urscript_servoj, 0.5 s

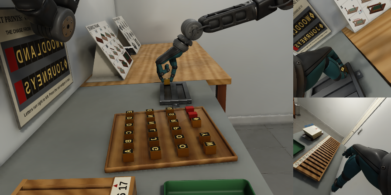R joints 17 20 6 118 21 -98 4, 531 -331 1217, 0 0 -100, 100 0 0, 96, tips 15 -12 123, 21 106 124, 4 106 125, -13 107 122. L joints -31 34 -77 115 -18 -41 -9, -90 -37 920, 0 0 -100, -1 100 0, 9, tips 15 -29 124, 15 -62 125, 7 -45 63, -10 -43 56. Torso joints 676. Camera 894 -45 1213, -93 -8 -35, -5 100 -8
servoj([0.2895, 0.3422, 0.1019, 2.0543, 0.3591, -1.7028, 0.0718]) # right
rq_move(0) # right
set_thumb([0.015, -0.012, 0.123]) # right
set_index([0.021, 0.106, 0.124]) # right
set_middle([0.004, 0.106, 0.125]) # right
set_ring([-0.013, 0.107, 0.122]) # right
servoj([-0.5371, 0.5872, -1.3411, 2.0135, -0.3085, -0.7140, -0.1599]) # left
rq_move(230) # left
set_thumb([0.015, -0.029, 0.124]) # left
set_index([0.015, -0.062, 0.125]) # left
set_middle([0.007, -0.045, 0.063]) # left
set_ring([-0.010, -0.043, 0.056]) # left
set_torso([0.676])

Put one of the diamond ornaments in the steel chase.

servoj([-0.5325, 0.5797, -1.3380, 1.9830, -0.3076, -0.6915, -0.1553]) # left
rq_move(255) # left
set_thumb([0.018, -0.052, 0.116]) # left
set_index([0.019, -0.040, 0.117]) # left
set_middle([0.007, -0.044, 0.063]) # left
set_ring([-0.010, -0.042, 0.056]) # left
